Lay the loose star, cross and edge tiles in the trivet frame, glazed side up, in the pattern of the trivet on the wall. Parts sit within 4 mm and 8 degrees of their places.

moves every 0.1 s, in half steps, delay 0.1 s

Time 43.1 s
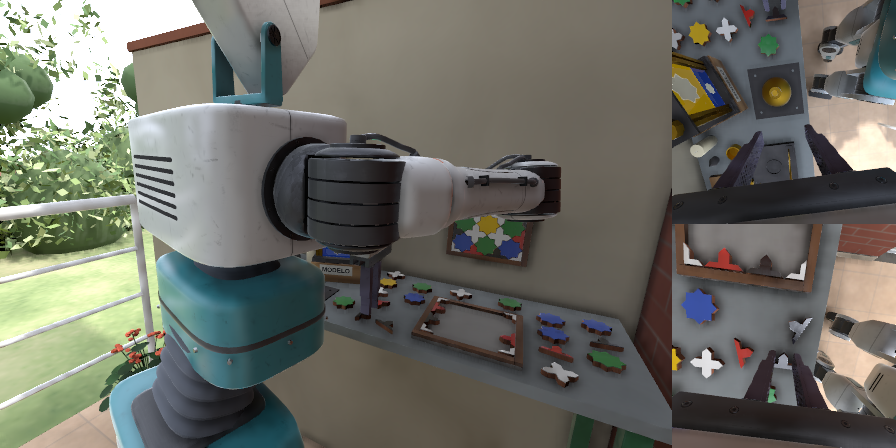C513 R524593424500600500449500414028e574514368 L465553461500600500452500412070e397504486

hold
hold
hold
hold
R500496500
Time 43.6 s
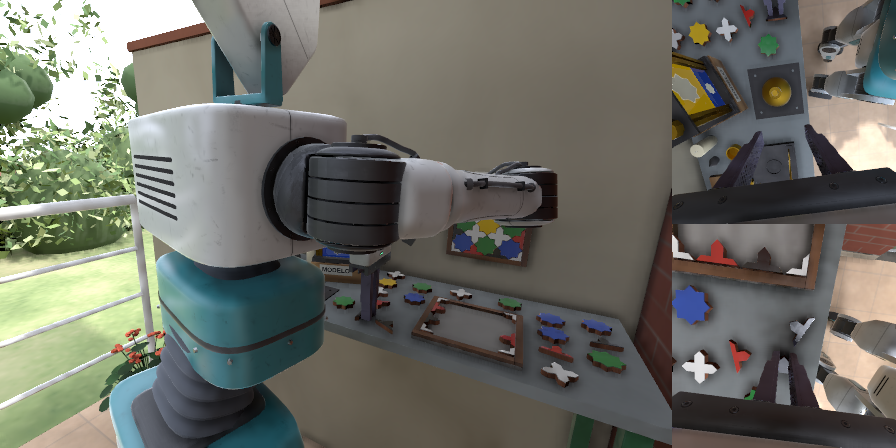C513 R524596424500600500449500414015e573516369 L465553461500600500452500412070e397504486

R500476500
R504458500500502500500
R523462502500520500500
R544474505500542500500
R566484510500556500500
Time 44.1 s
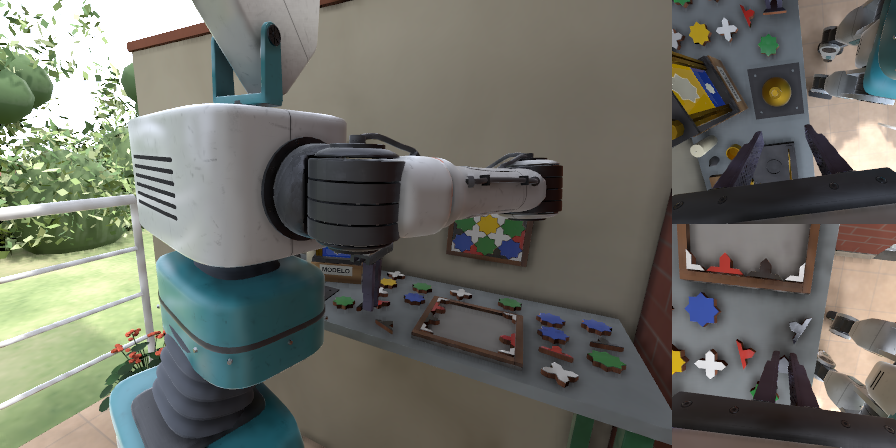C513 R527589424500600500440500420015e575512366 L465553461500600500452500412070e397504486

R581490512500562500500
R585496512500562500500
R588498511500562500500
R588500511500564500500
R587500513501564498500
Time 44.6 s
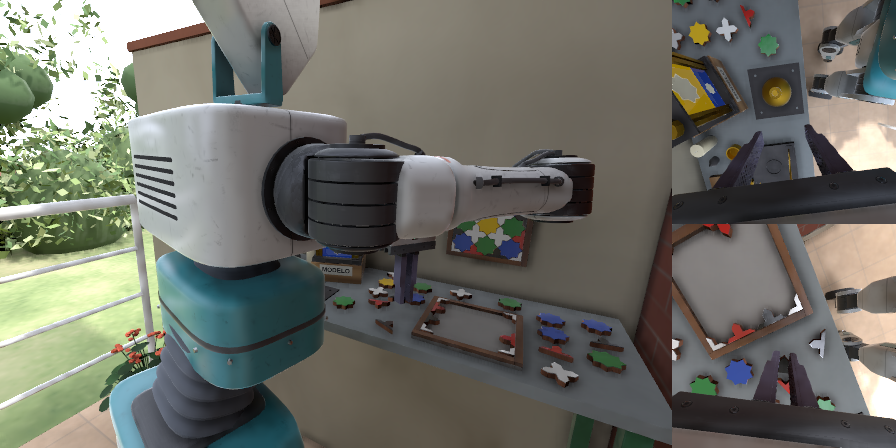C513 R550587427499600500406499466015e579512358 L465553461500600500452500412070e397504486

R585502512501562498500
R588500511501562498500
R588500511500562500500
R583500511500562500500
R568506510499554497500
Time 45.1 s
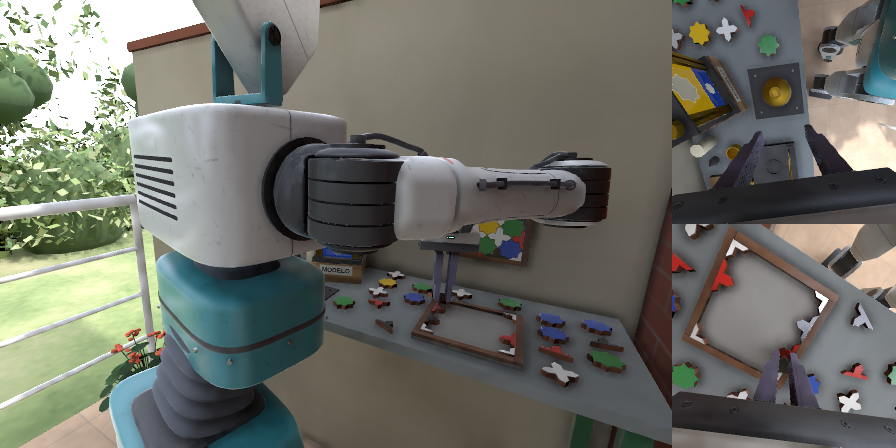C513 R574587430499600500403499526015e580513356 L465553461500600500452500412070e397504486

R549512508499542497500e497498507
R524510505501522498500
R508502502
hold
R500500500500500500500
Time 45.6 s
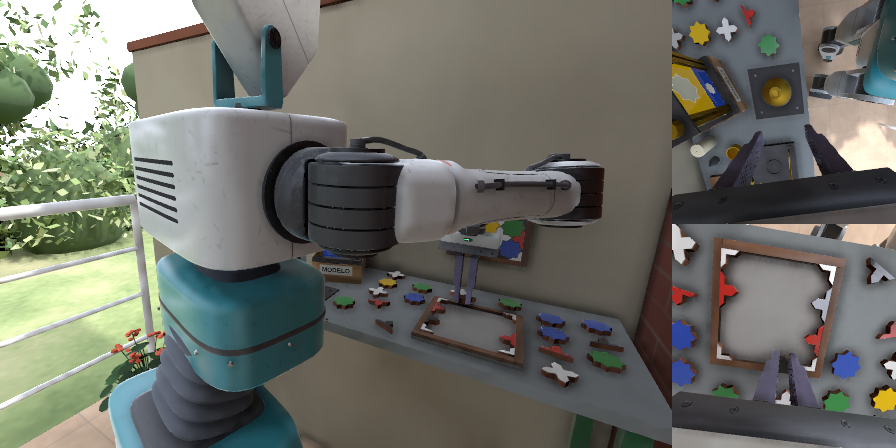C513 R583589432500600500413500550015e580513357 L465553462500600500452500412070e397504486

hold
R498502499
R498508499
R499516502500502500500
R499524502
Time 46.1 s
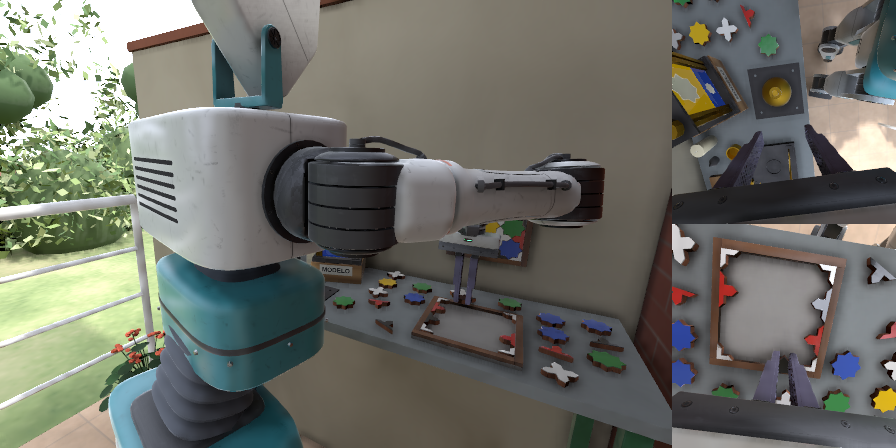C513 R582590432500600500413500550015e579513357 L465553461500600500452500412070e397504486

R500526500500500500510
R500516500500500500508
hold
hold
R500500500
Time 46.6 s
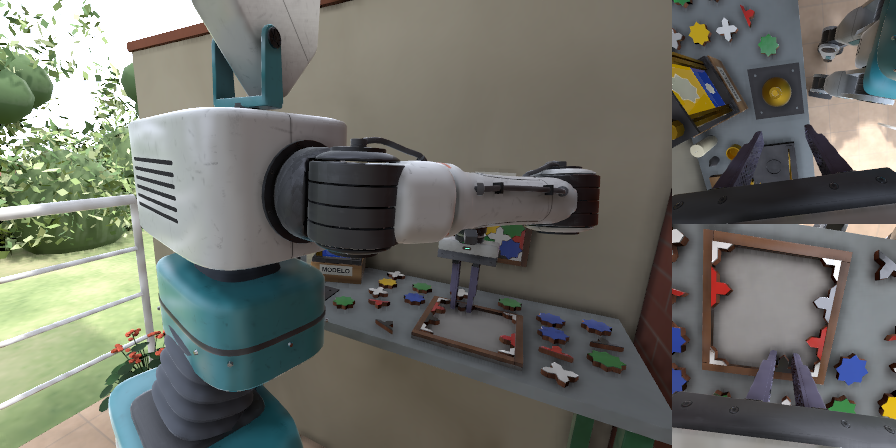C513 R582594432500600500414500550023e579515358 L465553461500600500452500412070e397504486

hold
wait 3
R500484500
R496470503500498500540
R485474517503488499540
R471488533505478498540
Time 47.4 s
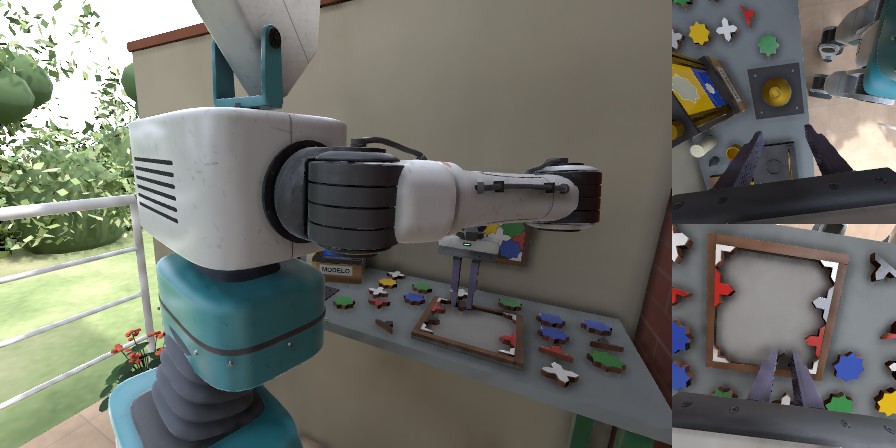C513 R582590432500600500413500549023e579513358 L465553461500600500452500412070e397504486

R456494550506472496539
R447494561506468496500
R441496567508466497500
R440498565510466498500
R440500565510468498500
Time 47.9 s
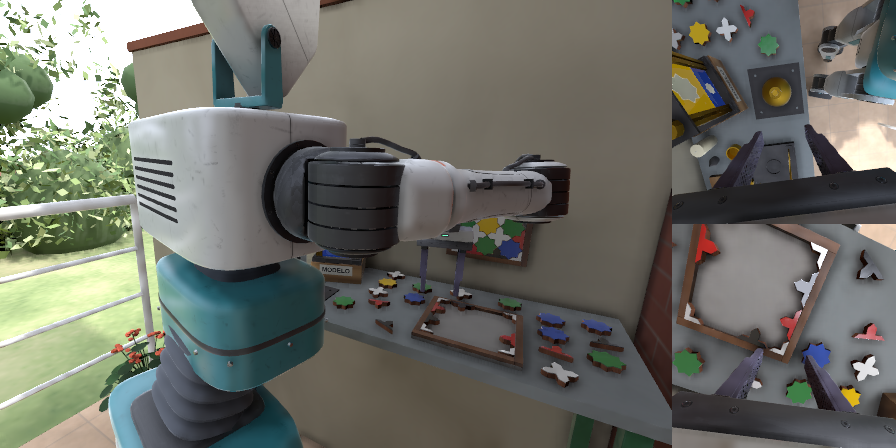C513 R568589447502600507402500522070e573514369 L465553461500600500452500412070e397504486

R442500565509468500500
R440500565509466500500
R440500565509466500500
R440500565509468500500
R441500563508468502500
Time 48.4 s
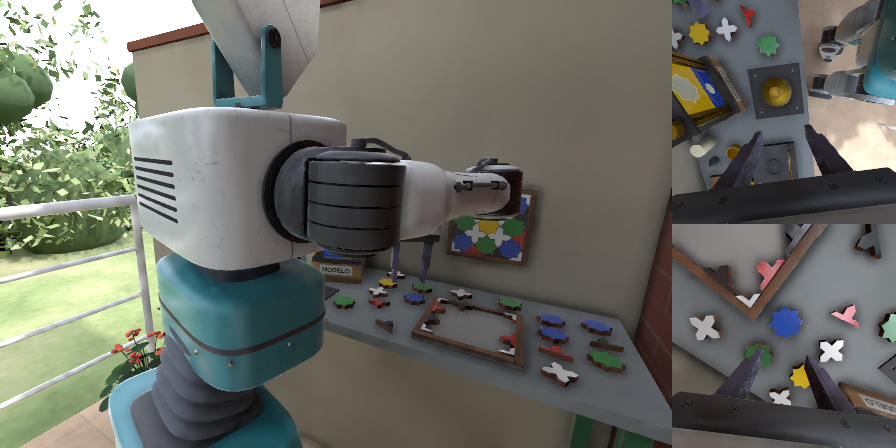C513 R554589463499599514400500494070e565515380 L465553461500600500452500412070e397504486

R452506550508472502500
R465512536506478501500
R482510518504488500500
R495502506
hold
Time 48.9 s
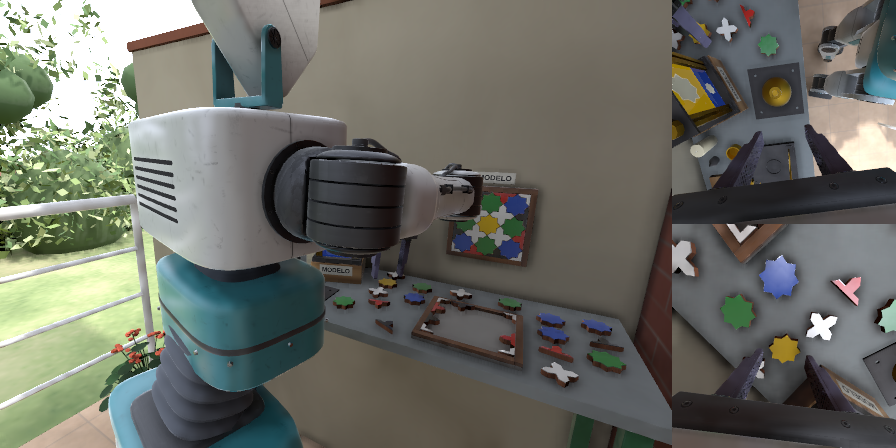C513 R542591475494598519404500471070e555518388 L465553461500600500452500412070e397504486

hold
R500522500
R501538498
R501530498500500500460
R502510501500500500460
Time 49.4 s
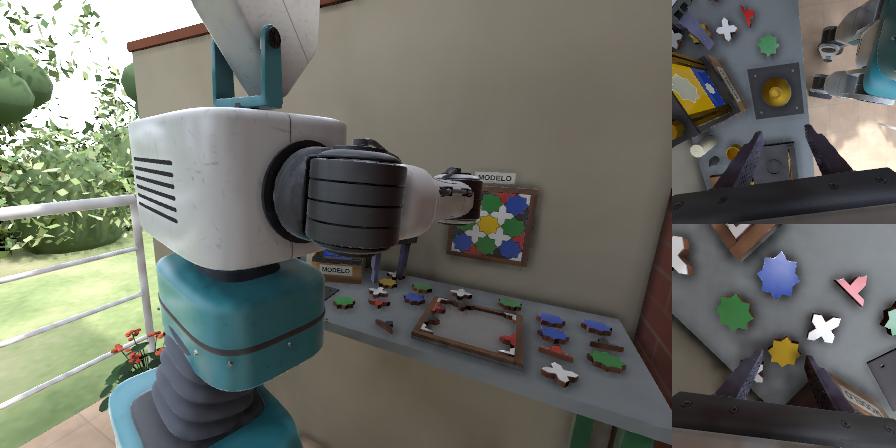C513 R543595475494598519404500471070e555521388 L465553461500600500452500412070e397504486

R500500500500500500460
R498500499
hold
R500500500500500500490
R500488500500500500490
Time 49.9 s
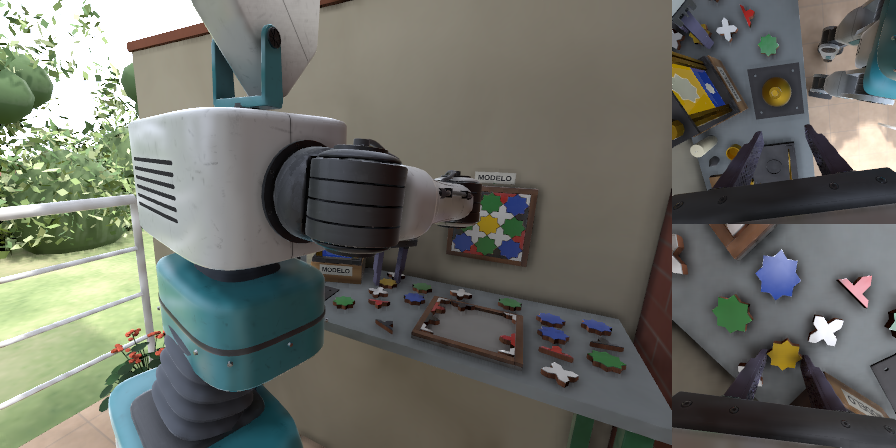C513 R543596475494598519404500471057e555521388 L465553461500600500452500412070e397504486

R500466500500500500490
R508456488
R523466466
R538480443
R548488423499502502500
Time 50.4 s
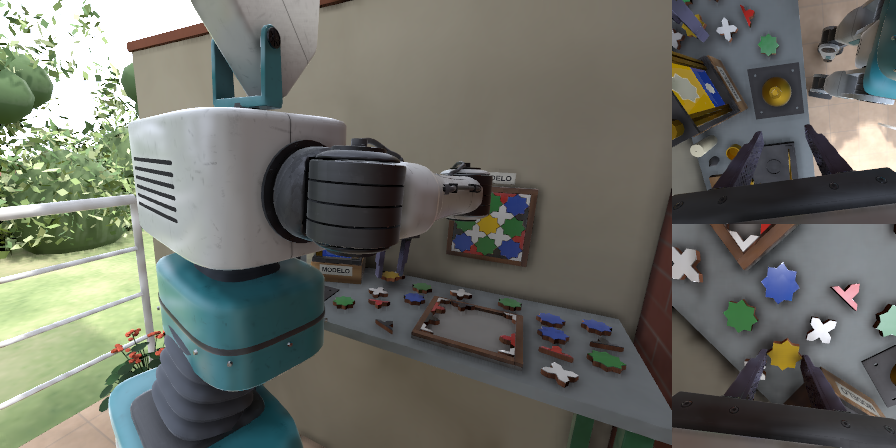C513 R546588470495598520404501471057e563516381 L465553462500600500452500412070e397504486

R553492412
R557496410
R557500410
R557502410
R556502411
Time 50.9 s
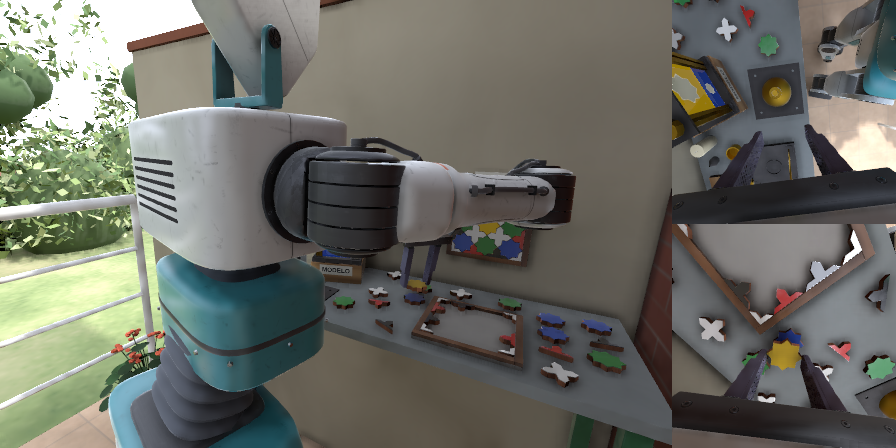C513 R561587446495598520404500472057e580515357 L465553461500600500452500412070e397504486

R556500411497502501500e530490414
R556500411
R556500411
R548504419
R538510438
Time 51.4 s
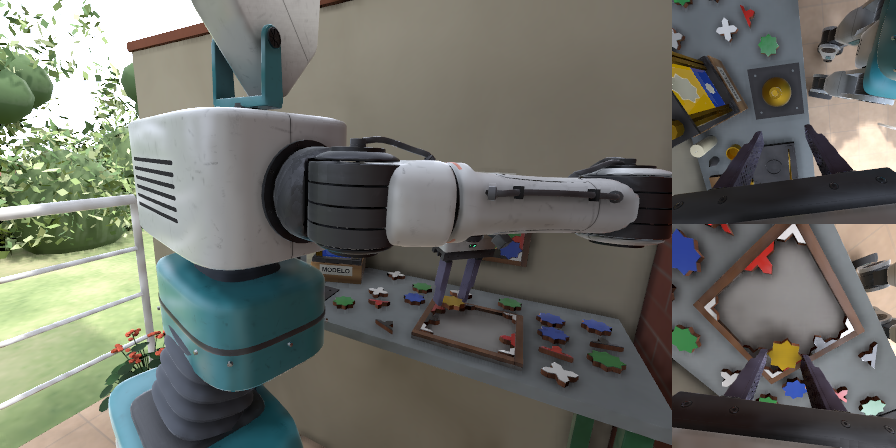C513 R576587422495598519404500473057e586514333 L465553461500600500452500412070e397504486

R523512462
R510506485
hold
hold
hold
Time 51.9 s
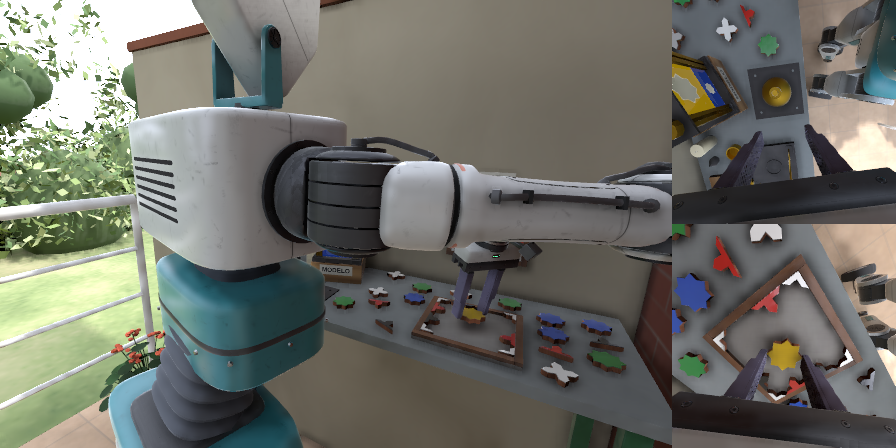C513 R580589415494598519404500473057e586515328 L465553461500600500452500412070e397504486

R500508500
R502516501
R501524503
R499526502501500498510
R500518500501500498508
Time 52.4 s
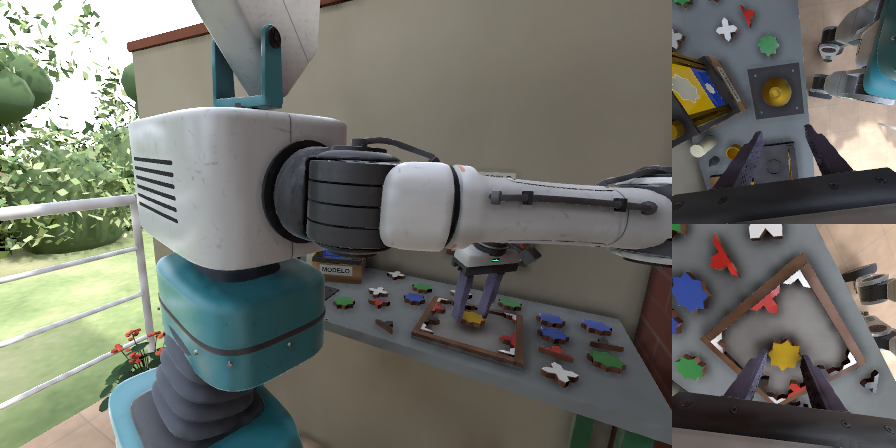C513 R580593416494598519404500473057e586517329 L465553461500600500452500412070e397504486

hold
hold
hold
hold
hold
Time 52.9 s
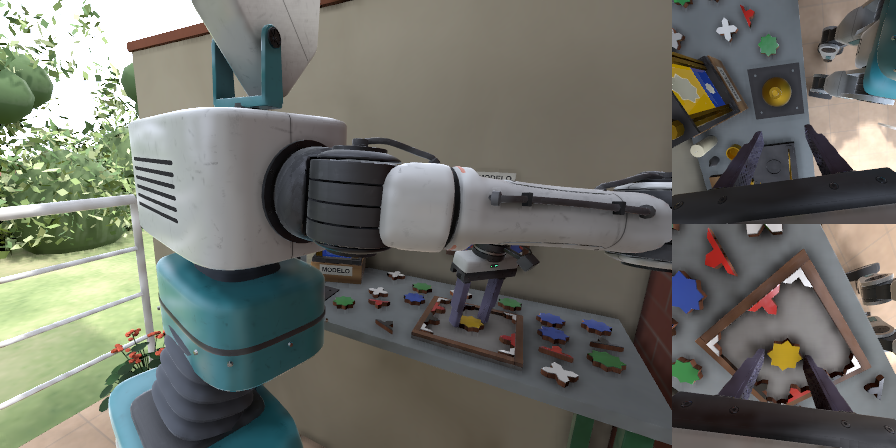C513 R580594416495598519404500473065e586517328 L465553461500600500452500412070e397504486

hold
R500484500
R496472500500502500463
R478476509497510501500
R456488519494516499500
R434494531492520498500
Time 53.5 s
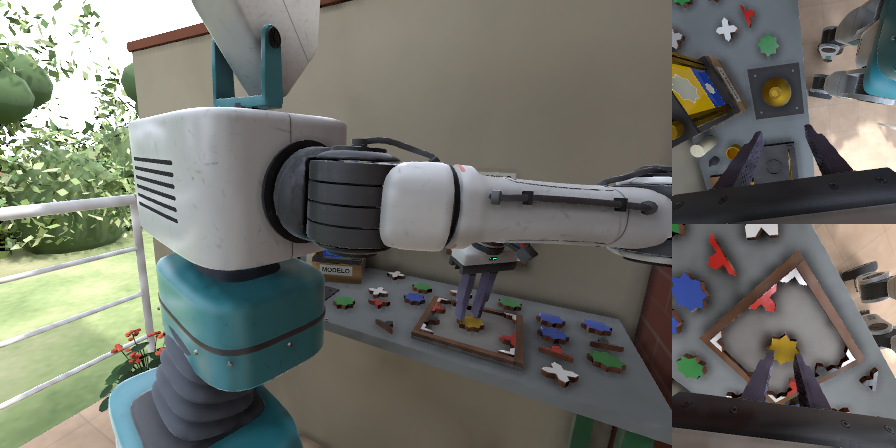C513 R577590417496598518402500478028e586515332 L465553461500600500452500412070e397504486

R420496537490524497500e491486574
R415498539489526499500
R413500538489524499500
R413500538491524500500
R413498538491526500500
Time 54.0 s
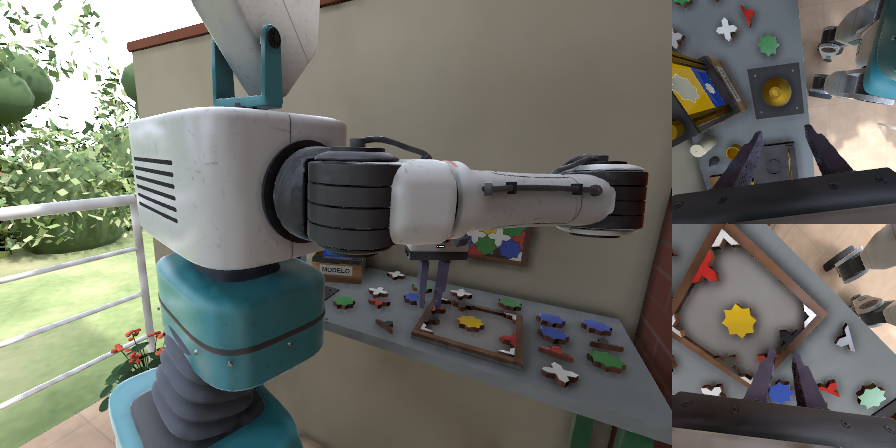C513 R555589427500600509400500500028e581513354 L465553461500600500452500412070e397504486

R413500538490526502500
R416502537492524503500
R430510531493520501500
R450514521495516502500
R475512510
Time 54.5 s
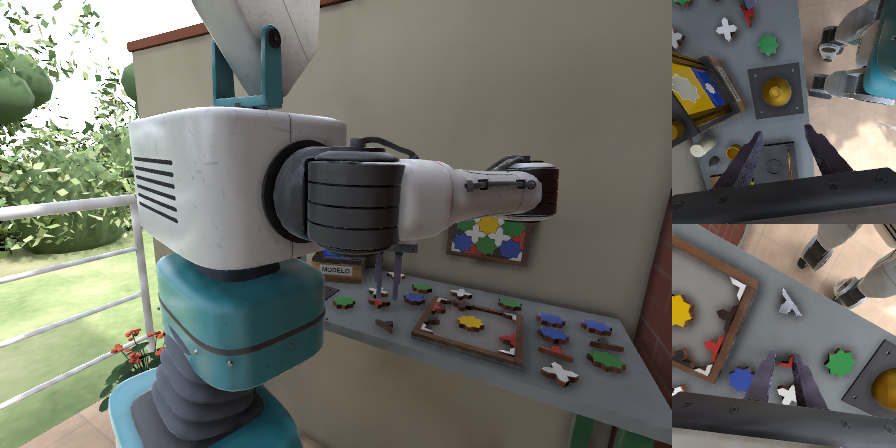C513 R533590436501600501402501521028e571514373 L465553461500600500452500412070e397504486

R494504504500502500500
R500500500500500500500
hold
R500504500
R500520500
